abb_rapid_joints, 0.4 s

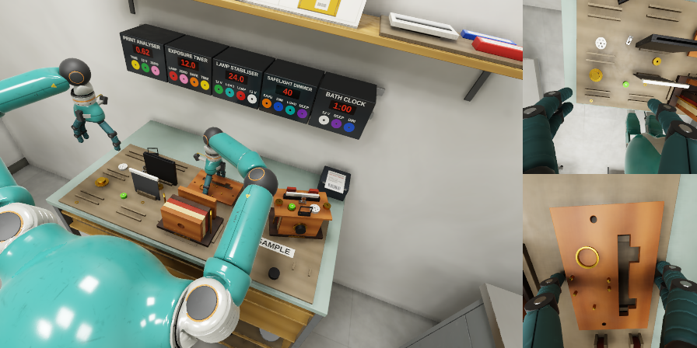R joints 128 31 -96 64 111 -80 57, 590 6 29, 0 0 -100, 100 0 0, 126, tips 0 -75 146, 12 74 147, -12 74 147. L joints 144 97 -89 106 -64 106 -45, 433 344 226, 0 0 -100, 7 -100 0, 107, tips 0 63 146, 12 -60 147, -12 -61 147. Torso joints 378. Base. Camera -101 -327 823, 72 15 -68, 32 -94 13
T_ROB_R: MoveAbsJ [128.0,31.3,-96.3,63.9,110.6,-79.6,56.5], vmax, fine, tool0;
T_ROB_R: g_MoveTo 126.1;
T_ROB_R: Set_thumb [0.0,-74.9,145.6];
T_ROB_R: Set_index [11.5,73.7,146.7];
T_ROB_R: Set_middle [-11.5,73.7,146.7];
T_ROB_L: MoveAbsJ [143.7,97.4,-89.3,106.2,-64.1,105.6,-44.6], vmax, fine, tool0;
T_ROB_L: g_MoveTo 107.0;
T_ROB_L: Set_thumb [0.0,63.4,145.7];
T_ROB_L: Set_index [11.5,-60.2,146.8];
T_ROB_L: Set_middle [-11.5,-61.3,146.9];
Set_torso [378.3];
Set_base [0.0,0.0,0.0];

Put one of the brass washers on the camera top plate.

T_ROB_R: MoveAbsJ [127.9,31.4,-96.3,64.1,110.4,-79.3,56.6], vmax, fine, tool0;
T_ROB_R: Set_index [11.5,73.6,146.8];
T_ROB_L: g_MoveTo 82.0;
T_ROB_L: Set_thumb [0.0,53.2,145.9];
T_ROB_L: Set_index [11.5,-43.3,146.0];
T_ROB_L: Set_middle [-11.5,-43.6,145.9];
